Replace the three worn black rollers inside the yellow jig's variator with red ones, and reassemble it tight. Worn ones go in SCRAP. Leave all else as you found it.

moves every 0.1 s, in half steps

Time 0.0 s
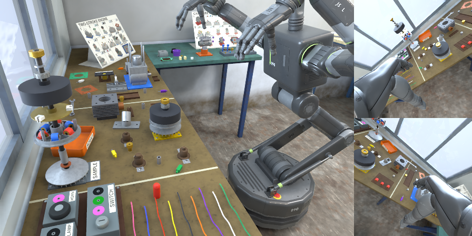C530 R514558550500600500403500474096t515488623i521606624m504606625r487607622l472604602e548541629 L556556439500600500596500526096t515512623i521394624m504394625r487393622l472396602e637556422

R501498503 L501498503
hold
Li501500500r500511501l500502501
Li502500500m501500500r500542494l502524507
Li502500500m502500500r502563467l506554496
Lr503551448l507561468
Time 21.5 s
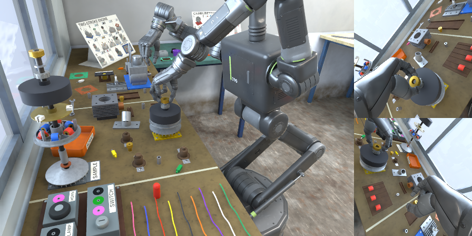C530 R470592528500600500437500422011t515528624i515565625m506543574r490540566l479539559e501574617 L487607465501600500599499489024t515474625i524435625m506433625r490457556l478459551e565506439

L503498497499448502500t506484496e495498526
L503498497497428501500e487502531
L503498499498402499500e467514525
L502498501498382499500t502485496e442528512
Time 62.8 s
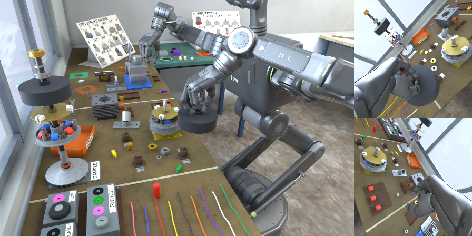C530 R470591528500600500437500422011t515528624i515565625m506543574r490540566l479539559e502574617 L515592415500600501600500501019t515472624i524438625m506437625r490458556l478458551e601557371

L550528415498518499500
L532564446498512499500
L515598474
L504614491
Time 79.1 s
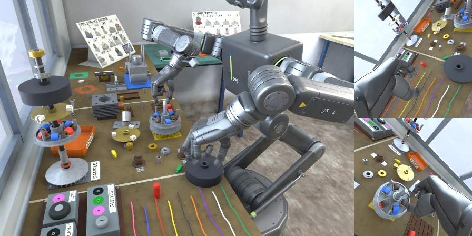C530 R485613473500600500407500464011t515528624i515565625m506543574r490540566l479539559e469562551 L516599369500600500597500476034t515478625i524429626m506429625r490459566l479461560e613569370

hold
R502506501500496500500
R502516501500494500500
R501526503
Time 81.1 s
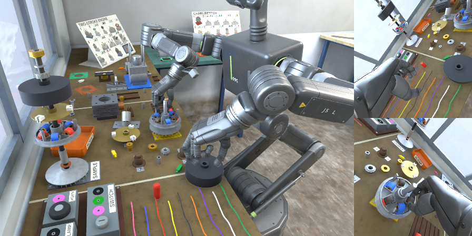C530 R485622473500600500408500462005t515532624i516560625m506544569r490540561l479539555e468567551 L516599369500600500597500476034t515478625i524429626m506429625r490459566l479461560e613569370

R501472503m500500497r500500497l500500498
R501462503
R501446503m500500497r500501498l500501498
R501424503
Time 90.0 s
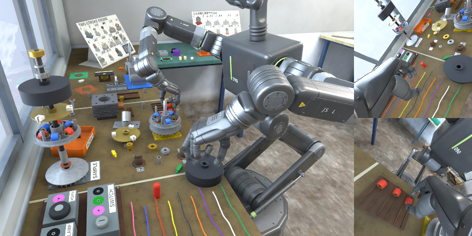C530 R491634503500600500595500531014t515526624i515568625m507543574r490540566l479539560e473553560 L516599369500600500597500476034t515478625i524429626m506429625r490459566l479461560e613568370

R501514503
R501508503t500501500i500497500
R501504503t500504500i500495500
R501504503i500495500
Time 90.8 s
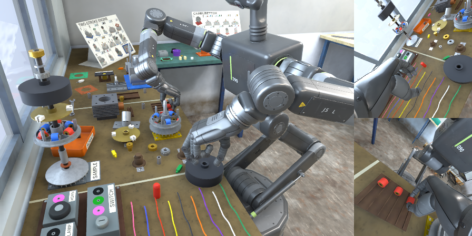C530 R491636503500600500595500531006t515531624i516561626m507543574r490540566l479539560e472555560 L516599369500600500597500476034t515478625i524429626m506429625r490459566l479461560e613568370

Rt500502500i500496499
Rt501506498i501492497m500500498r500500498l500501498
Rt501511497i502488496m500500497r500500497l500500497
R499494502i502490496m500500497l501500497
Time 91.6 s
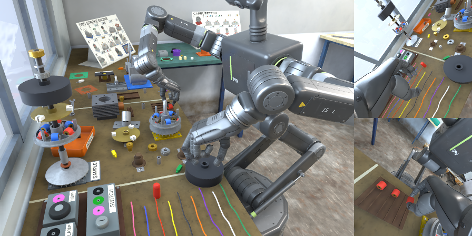C530 R491629503500600500595500531005t515532624i516559626m507544568r490540560l479539555e473552561 L516599369500600500597500476034t515478625i524429626m506429625r490459566l479461560e613568370

R502404501e520454513
R501402498500488500500m500500497r500501497l500501498
R499418493501472498500
R494442482501450498500m500500497l500501498
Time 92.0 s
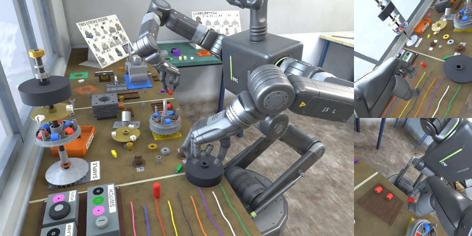C530 R491612502500600500591500543005t515532624i516559625m507544565r490541557l479540552e476544562 L516599369500600500597500476034t515478625i524429626m506429625r490459566l479461560e613568370

R494462473500428500500m500501498r499501499l500501499
R493474466500412500500e503486416
R493478465502408501500e508486416
R493480465501406503500m500501499r500501499l500501499e527462418
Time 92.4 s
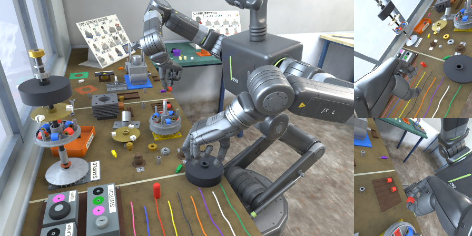C530 R489606495501600500552500585005t515532624i516559625m507545563r490542557l478541551e477542547 L516599369500600500597500476034t515478625i524429626m506429625r490459566l479461560e613568370

R495480465499406502500e542444427
R493478466500406500500e551436437
R493480466500406500500e539456454
R493480466500406500500e523478471
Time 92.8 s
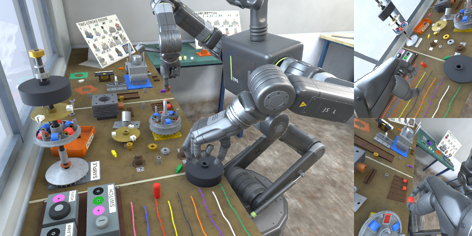C530 R488603487500600500491500600006t515532624i516559625m507545563r490542556l478542551e485531535 L516599369500600500597500476034t515478625i524429626m506429625r490459566l479461560e613568370

R493482466500408500500e511492485
R493480466500408500500e520478493
R493478466499406502500e524470504
R495478465499406502500e515476515
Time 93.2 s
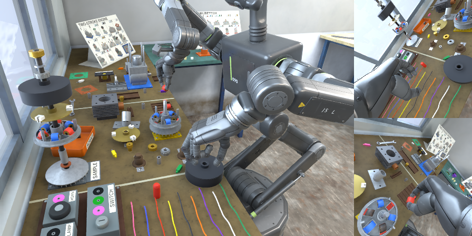C530 R486599480500600500434500575006t515532624i516559625m507545563r490542556l478542551e489527533 L516599369500600500597500476034t515478625i524429626m506429625r490459566l479461560e613568370

R495478465500406500500e500492526
R494488469500406500500e489502537
R492502473500406500500e478514545
R495526481498406499500e465534552
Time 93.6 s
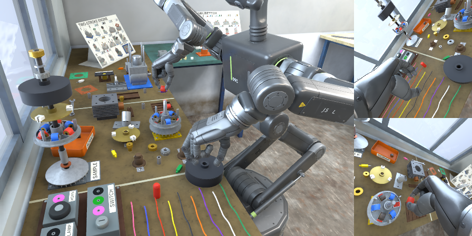C530 R485598474500600500402500520006t515532624i516559625m507545563r490542556l478542551e487527540 L516599369500600500597500476034t515478625i524429626m506429625r490459566l479461560e613568370

R498554490500406500500e451556558
R501574498500416500500e452562551
R501578503500438500500
R503564503498464499500
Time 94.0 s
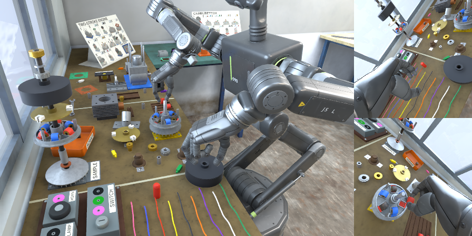C530 R484612473500600501405500470006t515532624i516559625m507545563r490542556l478542551e479538549 L515599369500600500597500476034t515478625i524429626m506429625r490459566l479461560e613568370

R503548503498484499500
R501526503
hold
hold
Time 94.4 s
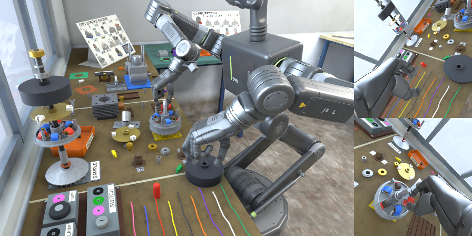C530 R485617473500600500406500466006t515532624i516559625m507545563r490542556l478542551e477542549 L516599369500600500597500476034t515478625i524429626m506429625r490459566l479461560e613568370

R501498503500500500500
hold
R501500503
R501504503
R501510503
R499514502
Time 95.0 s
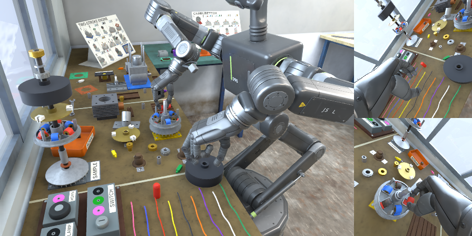C530 R485618473500600500406500466006t515532624i516559625m507545563r490542556l478542551e476543549 L516599369500600500597500476034t515478625i524429626m506429625r490459566l479461560e613568370

R499514502
R501512503
R501512503
R501512503
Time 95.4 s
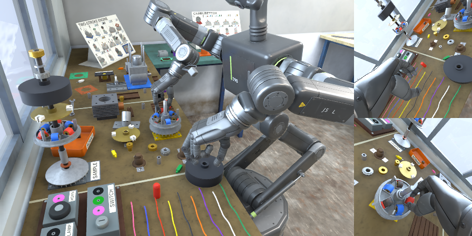C530 R484621473500600500406500466006t515532624i516559625m507545563r490542556l478542551e476544548 L516599369500600500597500476034t515478625i524429626m506429625r490459566l479461560e613568370

R501510503
hold
hold
hold
R501500503t501509498i501492498r500501500
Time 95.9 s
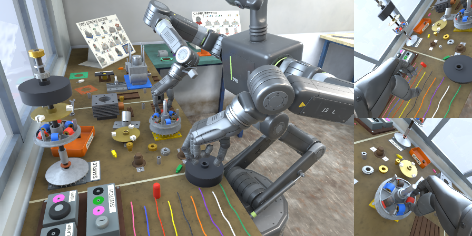C530 R484623473500600500406500466006t515532624i516559625m507545563r490542556l478542551e475545548 L516599369500600500597500476034t515478625i524429626m506429625r490459566l479461560e613568370

Rt500503499i500497499r500501500
Rt500499500i500501500r500499500
Rt500498500r500499500
Rt500498500i500502500
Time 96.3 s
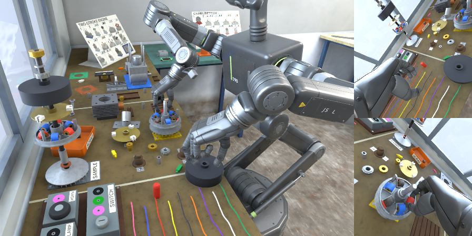C530 R484623473500600500406500466008t515530624i516561626m507545563r490542556l478542551e475545548 L516599369500600500597500476034t515478625i524429626m506429625r490459566l479461560e613568370

Rt500498500i500502500
R501490503t500498500i499503500
R501482503t500499500i499503500m500500502r500499502l500499501
R499470502m500497505r500499506l501498505
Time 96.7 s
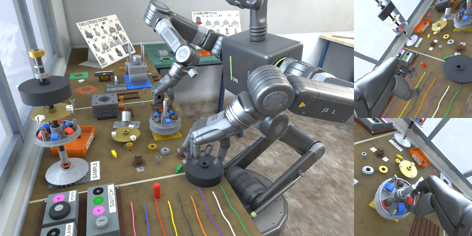C530 R485621473500600500406500466012t515528624i515564626m507545563r490542556l478542551e475545548 L516599369500600500597500476034t515478625i524429626m506429625r490459566l479461560e613568370

R501462503500502500500m499498508r500499505l500498504
R503454503500512500500i500501500m499499504l501499506
R509452504500526500500m500500502r500500502e520464483
R516468503500554500500m500500502r500500502l501499504e525462446
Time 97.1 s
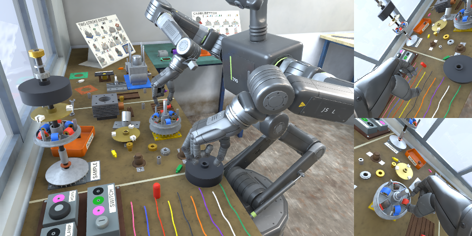C530 R485614473500600500403500474012t515528624i515566626m506543569r490541562l479540557e478540548 L516599369500600500597500476034t515478625i524429626m506429625r490459566l479461560e613568370

R523484501500578500500r500500502l500500502
R526496500500590500500m500500502r500500502
R527498498500594500500m500500502r500500502l500500501
R524500495500594500500m500500502r500500502e526500413
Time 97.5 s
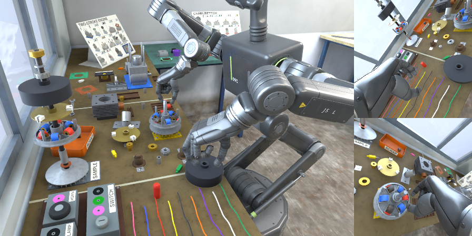C530 R490612472500600500405500530012t515528624i515566626m506543571r490541564l478539559e483536532 L516599369500600500597500476034t515478625i524429626m506429625r490459566l479461560e613568370

R524500491500596500500m500500502e526504420
R521498487500594500500m500501502e524508430
R518498484500594500500e520514439
R515500480500594500500
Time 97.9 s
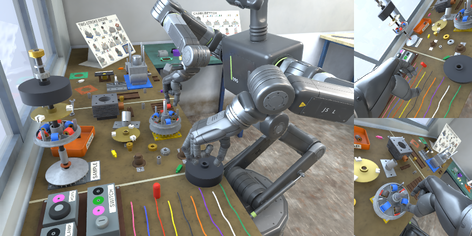C530 R494612469500600500442500581012t515528624i515566626m507543574r490541566l479539560e487537518 L516599369500600500597500476034t515478625i524429626m506429625r490459566l479461560e613568370

R511502479500594500500
R508502477500586500500e492544468
R504504480500574500500e481554479 Le499492502
R502506486500554500500e481548489
